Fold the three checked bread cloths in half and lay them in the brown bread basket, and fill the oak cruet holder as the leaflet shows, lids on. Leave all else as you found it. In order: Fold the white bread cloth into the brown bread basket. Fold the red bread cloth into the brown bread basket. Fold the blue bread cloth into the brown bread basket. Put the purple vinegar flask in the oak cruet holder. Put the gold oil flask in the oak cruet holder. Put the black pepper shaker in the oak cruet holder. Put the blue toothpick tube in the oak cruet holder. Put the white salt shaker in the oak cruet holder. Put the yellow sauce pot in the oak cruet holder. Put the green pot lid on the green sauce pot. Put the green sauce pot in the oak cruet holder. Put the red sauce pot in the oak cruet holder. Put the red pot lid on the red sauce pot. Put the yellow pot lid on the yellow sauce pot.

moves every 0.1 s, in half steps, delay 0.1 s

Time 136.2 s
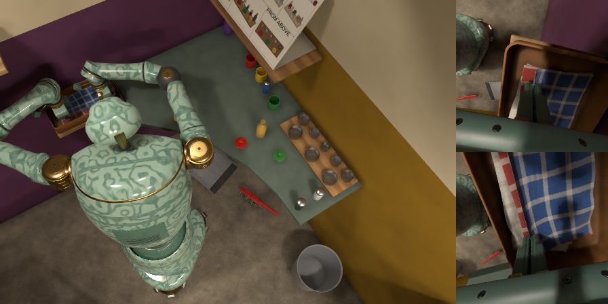C566 R378854472497600506451494587002e452798462 L340853451497600506451494587002e289811400

hold
hold
R502502500498500500500 L502502498496498499500
R500506498496500499510 L504506501496498499510
R500504498498500500509 L504504501496500499509
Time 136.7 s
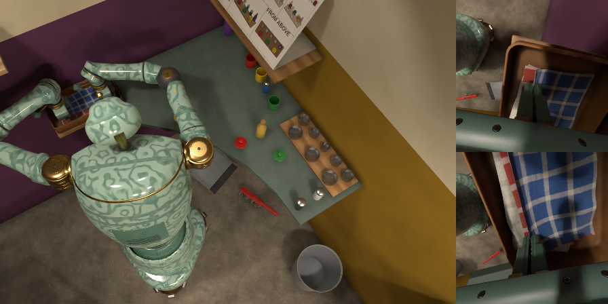C566 R378855472497600505450494587002e452798462 L340853451498600505450495587002e289811400

L504502499498500500500
L502498498
hold
hold
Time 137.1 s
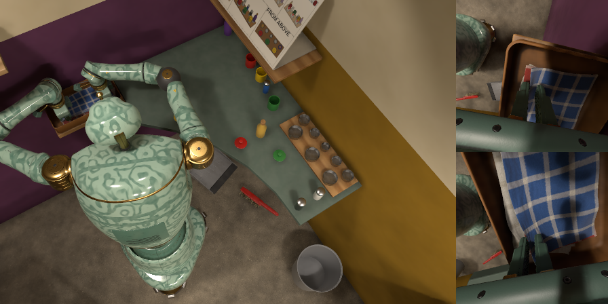C566 R378855472497600504450495587011e452799462 L341854451498600503450496587012e289812401

hold
R500490498498498498500 L500490498
R500478500 L500478500498500498500
R500464500496500497500 L500464500496500497500
